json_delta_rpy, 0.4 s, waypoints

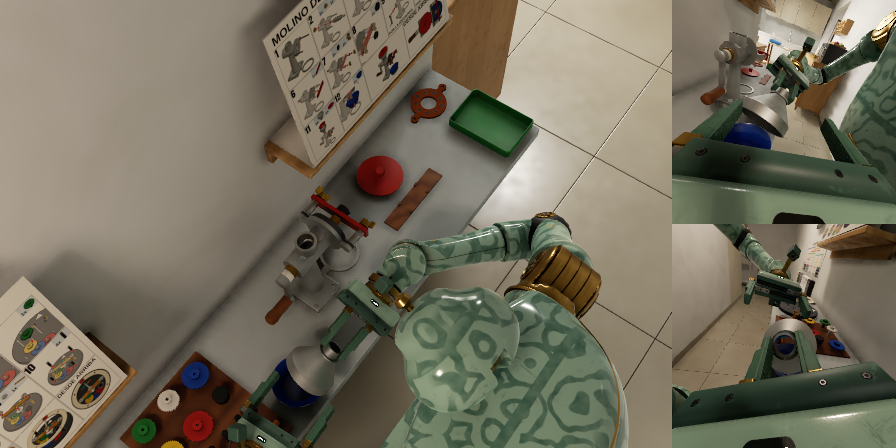R 366 -2 933, 6 99 -13, 91 0 42, 31. L 358 107 944, 6 -99 -11, -99 -7 9, 110. Base. Camera -6 325 2315, 34 -34 -88, -79 -61 -7

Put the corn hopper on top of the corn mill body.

{"right": {"position": {"x": 0.7, "y": 1.0, "z": 17.5}, "rotation": {"roll": 1.1, "pitch": 3.4, "yaw": -1.0}, "grip": 0.00}, "left": {"position": {"x": 8.2, "y": 8.2, "z": 23.2}, "rotation": {"roll": -2.5, "pitch": 3.6, "yaw": 2.5}}, "base": {"forward": 0.0, "left": 0.1, "turn_left": 0.0}}
